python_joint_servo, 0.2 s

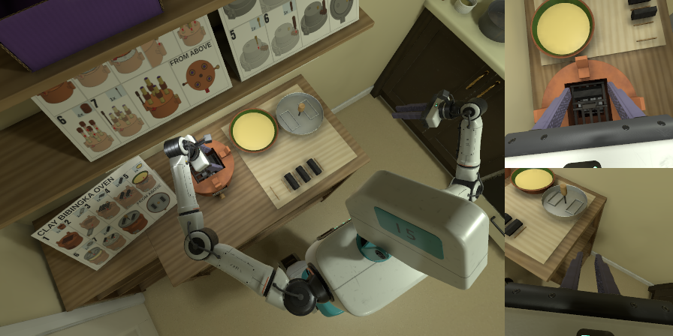R joints -14 54 55 112 -94 97 -26, 393 -493 193, 60 29 -74, 42 -91 -1, 26. L joints 85 36 -70 55 -83 93 -68, 605 240 159, 2 -37 -93, -100 -4 0, 79. Torso joints 384. Base. Camera 180 311 1229, 28 -16 -95, -51 -86 0
right.servo_j([-0.250, 0.935, 0.966, 1.947, -1.644, 1.685, -0.460])
right.gripper.move(0.026)
left.servo_j([1.488, 0.621, -1.225, 0.961, -1.442, 1.630, -1.180])
left.gripper.move(0.079)
torso.move(0.384)
base.move(0.000, 0.000, 0.000)

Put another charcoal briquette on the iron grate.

right.servo_j([-0.250, 0.936, 0.966, 1.947, -1.643, 1.686, -0.459])
left.servo_j([1.503, 0.699, -1.245, 1.219, -1.404, 1.621, -0.992])
